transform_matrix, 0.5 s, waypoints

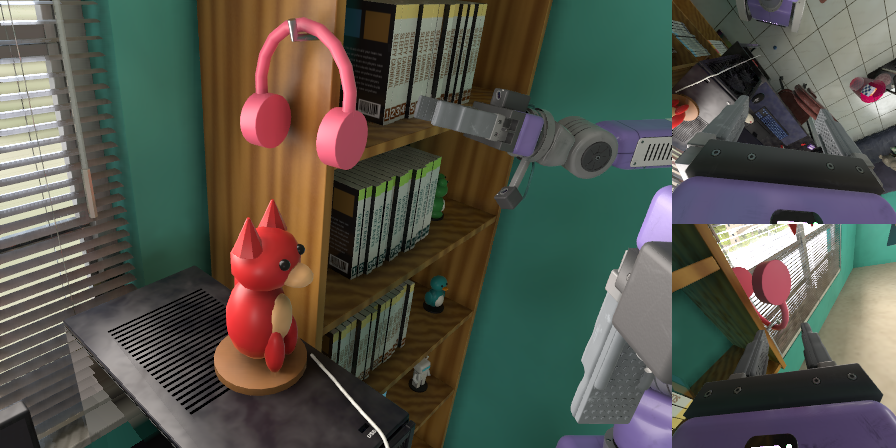R 373 -304 1446, 97 14 20, -17 98 13, 47. L 377 173 1412, 0 0 -100, 0 100 0, 94. Camera 537 298 1600, -8 -88 -46, -100 5 7
right matrix: 0.179 -0.170 0.969 0.373 0.165 0.976 0.140 -0.304 -0.970 0.135 0.203 1.446; gripper: 0.047
left matrix: -1.000 0.000 0.000 0.377 0.000 1.000 0.000 0.173 0.000 0.000 -1.000 1.412; gripper: 0.094

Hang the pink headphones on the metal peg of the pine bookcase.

done
